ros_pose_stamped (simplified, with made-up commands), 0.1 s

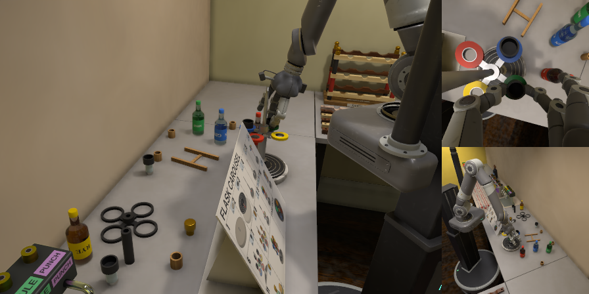R 462 130 185, 13 23 -96, 93 -38 3, 30, tips 0 -27 175, 30 95 176, 0 26 178, -30 95 177. Base. Camera -481 758 660, 80 -37 -47, -40 -91 3
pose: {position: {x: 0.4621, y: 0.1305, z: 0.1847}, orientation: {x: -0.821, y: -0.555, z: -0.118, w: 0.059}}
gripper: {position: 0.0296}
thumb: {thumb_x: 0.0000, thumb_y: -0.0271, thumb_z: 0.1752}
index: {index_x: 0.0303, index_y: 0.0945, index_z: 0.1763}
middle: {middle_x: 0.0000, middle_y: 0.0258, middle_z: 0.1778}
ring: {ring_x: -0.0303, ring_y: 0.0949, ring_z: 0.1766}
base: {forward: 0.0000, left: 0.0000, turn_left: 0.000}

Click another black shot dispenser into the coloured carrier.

pose: {position: {x: 0.4613, y: 0.1302, z: 0.1867}, orientation: {x: -0.822, y: -0.554, z: -0.118, w: 0.059}}
gripper: {position: 0.0146}
thumb: {thumb_x: 0.0000, thumb_y: 0.0091, thumb_z: 0.1586}
index: {index_x: 0.0303, index_y: 0.0952, index_z: 0.1761}
middle: {middle_x: 0.0000, middle_y: -0.0285, middle_z: 0.1458}
ring: {ring_x: -0.0303, ring_y: 0.0951, ring_z: 0.1761}
base: {forward: 0.0001, left: 0.0000, turn_left: 0.000}
